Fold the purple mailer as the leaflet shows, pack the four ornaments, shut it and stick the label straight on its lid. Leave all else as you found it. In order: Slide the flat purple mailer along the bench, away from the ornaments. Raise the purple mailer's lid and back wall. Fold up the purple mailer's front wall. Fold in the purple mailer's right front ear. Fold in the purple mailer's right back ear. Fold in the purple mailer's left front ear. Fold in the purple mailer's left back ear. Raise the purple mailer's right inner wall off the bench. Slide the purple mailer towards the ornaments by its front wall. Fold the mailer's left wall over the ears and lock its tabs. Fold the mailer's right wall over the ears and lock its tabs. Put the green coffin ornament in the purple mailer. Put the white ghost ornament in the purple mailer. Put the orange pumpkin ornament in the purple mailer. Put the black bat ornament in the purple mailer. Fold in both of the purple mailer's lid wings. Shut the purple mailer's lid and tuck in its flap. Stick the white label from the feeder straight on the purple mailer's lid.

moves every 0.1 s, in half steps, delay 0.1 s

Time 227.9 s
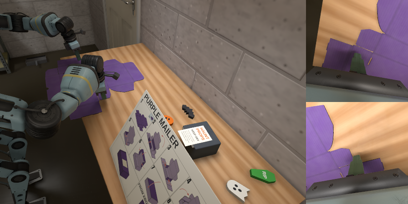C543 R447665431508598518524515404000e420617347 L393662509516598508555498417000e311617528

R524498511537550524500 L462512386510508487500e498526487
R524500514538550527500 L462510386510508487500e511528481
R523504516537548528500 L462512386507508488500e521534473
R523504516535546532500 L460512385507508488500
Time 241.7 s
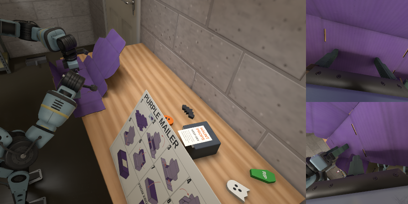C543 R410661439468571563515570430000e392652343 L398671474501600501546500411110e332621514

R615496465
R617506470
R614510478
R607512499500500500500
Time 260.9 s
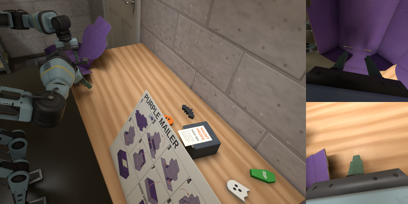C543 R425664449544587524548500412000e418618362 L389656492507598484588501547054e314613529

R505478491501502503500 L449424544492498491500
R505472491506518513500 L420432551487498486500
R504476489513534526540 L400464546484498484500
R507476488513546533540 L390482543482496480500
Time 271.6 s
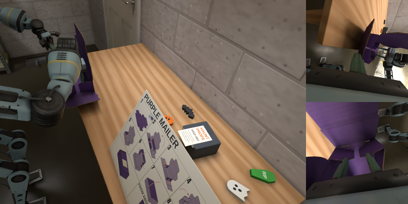C543 R410654443490598515413499452053e420615359 L363660517563551442532414459000e257598534

L589512549
L567468520503500499500
L539436488507502500500
L526424467509502501500
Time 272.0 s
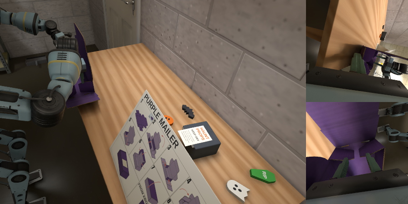C543 R410654443490598515413498452053e420615359 L378659524563551442531415459000e273609535

L529430454507502500510
L534444446507502500509
L536458442508502498523e522486506
L534476441508504498500e528492504
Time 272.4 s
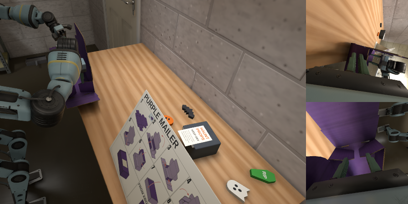C543 R410654443490598515412498452053e420615359 L385645514562555444530417452008e274604537

L534492441507504500540e531502502
L536508438504500498529e535510499
L538520439504496498537
L533532447507494500500
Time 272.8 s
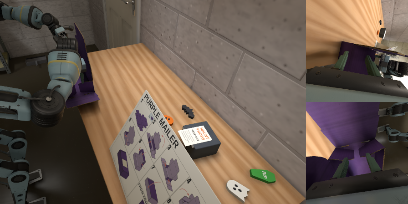C543 R410654443490598515413499452053e420615359 L392644500563556446528419448059e280604537

L524540458512494503500
L513536473526492508500e530484504
L506528485540490511500e535476504
L504518493549490512500
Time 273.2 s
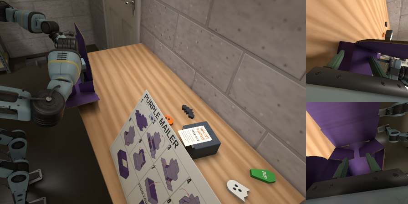C543 R410654443490598515413499452053e420615359 L396651493563565459534428439075e287604537

L505518496552490514494
L503522499554490515500
L503526502550492513500
L502528504543496513500
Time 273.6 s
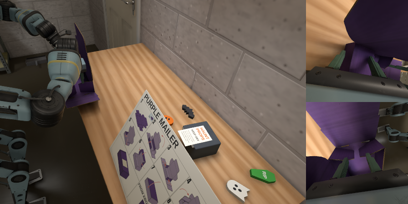C543 R410654443490598515413499452053e420615359 L397655491559581491544459420069e297603537

L503528506537498517491
L503530506533498519500e557500485
L501532505531500518488
L497530505524500514500
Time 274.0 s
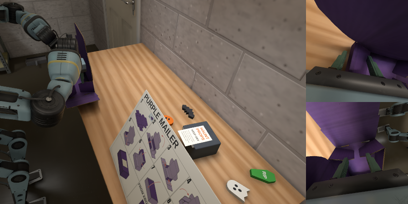C543 R410654443490598515413499452053e420615359 L397661492549586515548487413053e309604533

L492526507517500510487
L489520512510500506500
L491508516502500504464
L494500515
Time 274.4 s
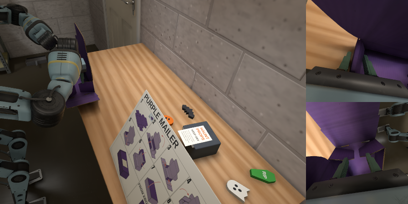C543 R410654443490598515413499452053e420615359 L395665493544586524548499412029e314606531

L494496518
L498498508
L501496505
R500520496498500499500 L501494505
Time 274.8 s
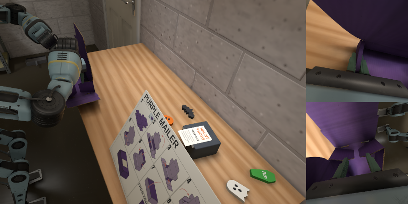C543 R410654443490598515413498452053e420615359 L394665495544587523548500412009e312605532

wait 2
L501498505500498500500
hold
L501498505500498500513
L499498509509498505500
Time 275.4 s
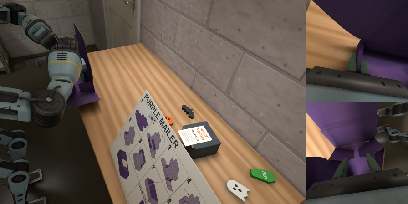C543 R410654443490598516413499452053e420615359 L394664495544587524548500412009e312605532

L498502508519500511500
L498508503517502510500
L498514503
L500520504
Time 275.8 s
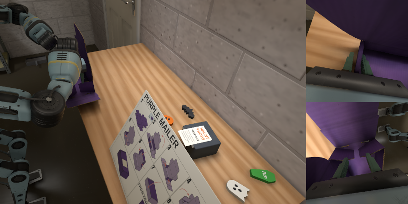C543 R410654443490598516413499452053e420615359 L394665496539586532547511413022e316605531

L500528504e502506497
L498532503
L498536503
L498538503
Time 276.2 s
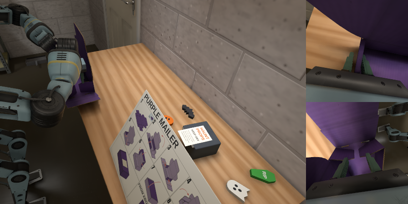C543 R410654443490598516412499452053e420615359 L394668496540586532547511413022e316606530

hold
L501510498494500494500
L502478489485500487500
L502466489486498485500
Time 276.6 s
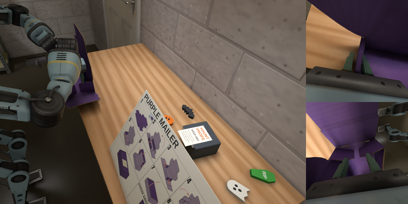C543 R410654443490598516412499452053e420615359 L393668496538588529547509412022e316606530

L503476495
hold
hold
R503484490
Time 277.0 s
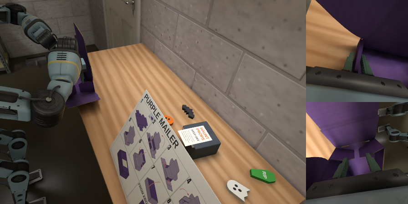C543 R410654443490598516412499452053e420615359 L393664494543587524548500412022e312605532

R508452482497500501460
R521446468500500500460
R533460452501496498460
R539472444511482497466
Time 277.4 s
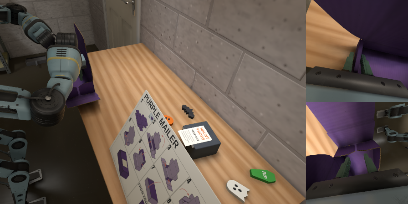C543 R412647439490598515412498452034e422611356 L394664495544587524548500412022e312605532

R539478444525468496500
R542486443535458492500
R546492444537454489500 L500500500500500500478
R548502445539454485500 L500502500
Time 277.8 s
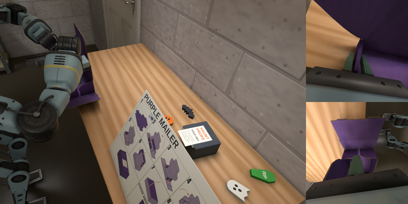C543 R421641427489595529425511435000e423610337 L394664494544587524548500412022e312605532

R549506447540454484500 L499504502
R549508447540456479500
R549508447539458476500
R548512449539458472500
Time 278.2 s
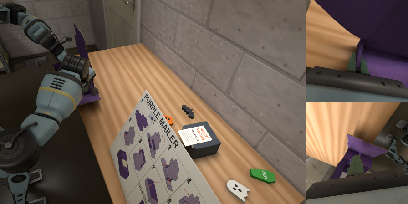C543 R432642415487585552453541422000e416612315 L394664495544587524548500412009e312605532

R547522455540460470500
R533542471540464467500
R521560487541466466500
R509570501540468463500
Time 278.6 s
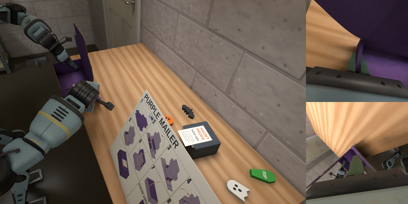C543 R441647406486569571488570430000e408615302 L394664495544587524548500412009e312605532

R502568508537472464500
R499544506523482476500
R501516503509494492500
hold
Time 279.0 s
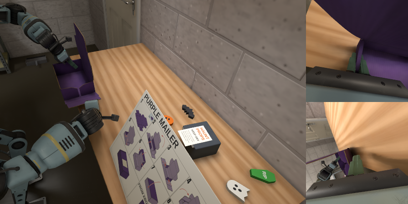C543 R442660406485553584517585450000e401625301 L394664495544587524548500412009e312605532

hold
R497456510
R493416519
R485412542
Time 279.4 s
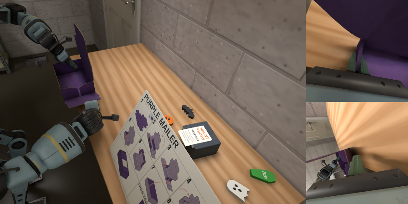C543 R442657407485552584518585451000e402624301 L394664495544587524548500412009e312605532

R471434566
R462452582
R461464588
R464474595e531506566
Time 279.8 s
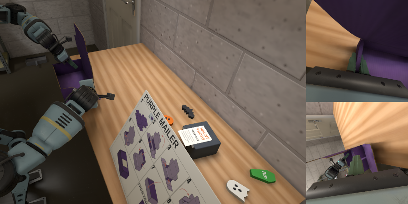C543 R437641420485552584518585451000e407622307 L394664495544587524548500412009e312605532

R472482592
R502492568
R533500542
R550502529
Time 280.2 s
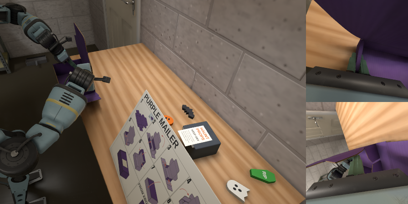C543 R432637438485552584518585451000e413623321 L394664495544587524548500412009e312605532

R547502527
R529502517
R508502498
R489500452
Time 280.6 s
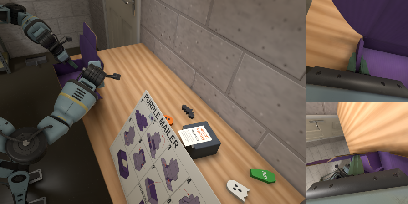C543 R441637443484552584518585451000e416623330 L394664495544587525549500413009e312605532

R477500408
R490510386
R509526385
R522544395
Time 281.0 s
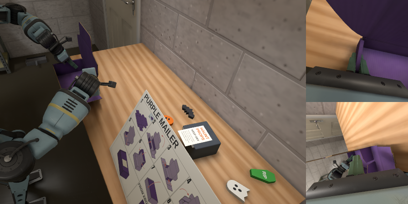C543 R438638427485552584518585451000e411622314 L394664495544586524548500412009e312605532

R525562408
R517586438
R505600468
R499568490
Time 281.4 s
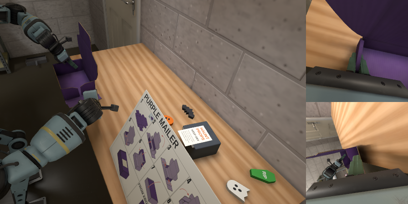C543 R443651407485552584518585451000e403623301 L394664495544587524548500412009e312605532

R499524497498500499500
hold
hold
R491518532500498500500
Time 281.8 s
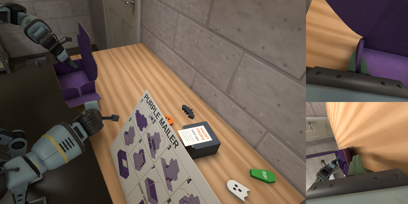C543 R442660406485552584519585451000e401626301 L394664495544587524548500412009e312605532

R484526560500496500500e514522540
R481486561
R483436546499498497500
R480422542499498495500
